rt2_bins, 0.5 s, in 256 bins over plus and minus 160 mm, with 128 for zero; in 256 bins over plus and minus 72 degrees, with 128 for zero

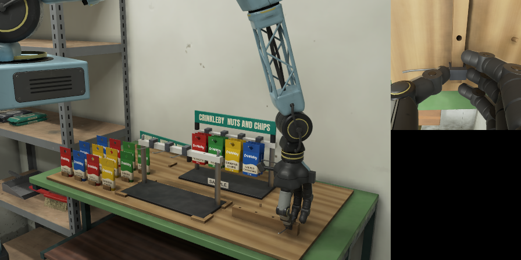R 693 -258 64, 7 1 -100, 96 28 7, 23, tips 0 -20 175, 30 16 176, 0 26 179, -30 15 176. Camera -186 -925 614, 60 75 -26, 78 -62 0

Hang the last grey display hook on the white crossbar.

0 121 162 178 128 128 128 242 128 129 128 128 127 128 128 127 128 128 128 128
